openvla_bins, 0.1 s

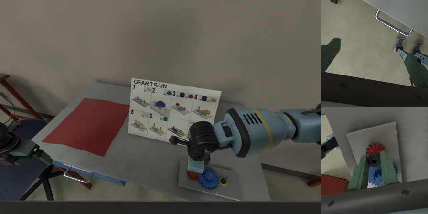R 119 231 524, -1 70 71, 22 -70 68, 21. L -493 212 521, 0 71 70, 100 0 0, 110. Base. Head 0 45. Camera 1429, 0 -71 -71

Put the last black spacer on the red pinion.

130 129 128 128 128 128 1 128 128 128 128 128 128 255 128 128 128 128 128
